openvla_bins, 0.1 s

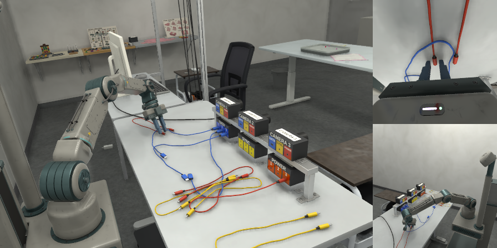R -118 32 1428, 38 92 4, 74 -33 59, 21. Base. Camera 609, -9 -91 -40

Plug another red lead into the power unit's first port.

128 129 129 128 128 128 49 128 128 128
